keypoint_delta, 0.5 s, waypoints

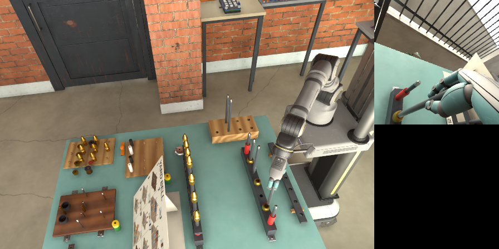R 249 851 503, 0 100 -1, -54 -1 -84, 4, tips 14 31 105, 20 48 105, 5 47 106. Base. Camera 1070, -4 73 68, 100 5 0

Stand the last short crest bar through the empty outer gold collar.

R494512499497500497501500505t500510497i500497499m500495497 B500500500
